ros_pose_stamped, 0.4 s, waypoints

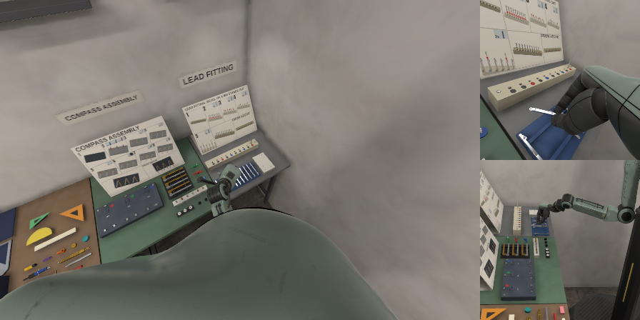R 511 197 872, 26 24 -93, 93 -34 17, 0, tips 19 47 148, 22 66 150, 8 53 79, -13 51 70. Base. Head 14 56. Camera 99 18 1689, 54 14 -83, 25 -97 0
pose: {position: {x: 0.5115, y: 0.1974, z: 0.8721}, orientation: {x: -0.798, y: -0.575, z: -0.180, w: 0.022}}
gripper: {position: 0.0000}
thumb: {thumb_x: 0.0193, thumb_y: 0.0466, thumb_z: 0.1484}
index: {index_x: 0.0219, index_y: 0.0661, index_z: 0.1502}
middle: {middle_x: 0.0084, middle_y: 0.0535, middle_z: 0.0789}
ring: {ring_x: -0.0135, ring_y: 0.0507, ring_z: 0.0700}
base: {forward: 0.0000, left: 0.0000, turn_left: 0.000}
head: {pan: 0.250, tilt: 0.980}

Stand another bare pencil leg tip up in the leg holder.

pose: {position: {x: 0.5184, y: 0.2087, z: 0.8900}, orientation: {x: -0.664, y: -0.725, z: -0.179, w: -0.020}}
thumb: {thumb_x: 0.0214, thumb_y: 0.0556, thumb_z: 0.1454}
index: {index_x: 0.0239, index_y: 0.0561, index_z: 0.1472}
middle: {middle_x: 0.0084, middle_y: 0.0542, middle_z: 0.0760}
ring: {ring_x: -0.0135, ring_y: 0.0516, ring_z: 0.0682}
base: {forward: 0.0003, left: 0.0000, turn_left: 0.000}
